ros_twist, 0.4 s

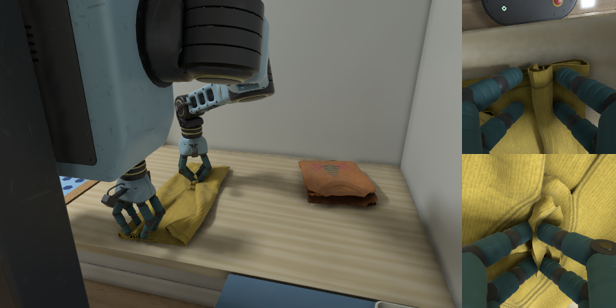R 520 2 18, 0 0 -100, -44 90 0, 0, tips 19 -11 129, 19 5 127, -19 6 129, -19 -7 129. L 240 24 23, 1 0 -100, 13 99 0, 28, tips 19 22 131, 19 -22 131, -19 -22 131, -19 22 131. Base. Camera -325 -361 465, 89 26 -38, 27 -96 -2

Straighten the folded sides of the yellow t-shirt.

right_twist: {linear: {x: 0.000, y: 0.000, z: 0.000}, angular: {x: 0.00, y: 0.00, z: 0.00}}
right_gripper: {position: 0.000}
right_thumb: {thumb_x: 0.000, thumb_y: 0.000, thumb_z: 0.000}
right_index: {index_x: 0.000, index_y: 0.000, index_z: 0.000}
right_middle: {middle_x: 0.000, middle_y: 0.000, middle_z: 0.000}
right_ring: {ring_x: 0.000, ring_y: 0.000, ring_z: 0.000}
left_twist: {linear: {x: -0.002, y: -0.040, z: 0.000}, angular: {x: 0.00, y: 0.00, z: -0.08}}
left_gripper: {position: 0.028}
left_thumb: {thumb_x: 0.000, thumb_y: 0.000, thumb_z: 0.000}
left_index: {index_x: 0.000, index_y: 0.000, index_z: 0.000}
left_middle: {middle_x: 0.000, middle_y: 0.000, middle_z: 0.000}
left_ring: {ring_x: 0.000, ring_y: 0.000, ring_z: 0.000}
cmd_vel: {linear: {x: 0.000, y: 0.000}, angular: {z: 0.000}}
